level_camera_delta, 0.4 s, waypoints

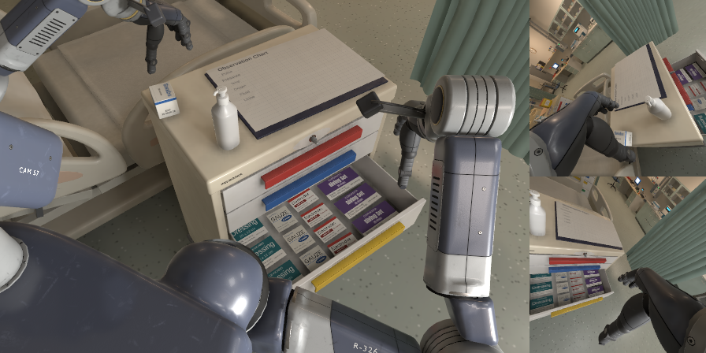R 224 494 435, 0 100 0, 19 0 98, 96, tips 15 -12 123, 21 106 124, 4 106 125, -13 107 122, -28 104 102. L -202 466 689, -8 99 7, -59 1 -80, 88, tips 15 5 125, 21 -97 127, 4 -99 125, -12 -100 122, -28 -99 105. Camera 1165, -1 78 62, 100 2 0

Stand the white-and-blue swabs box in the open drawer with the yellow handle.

R500500500500500500500 L440492587503555503499t499501500i500498498m500500500r500500500l500500500
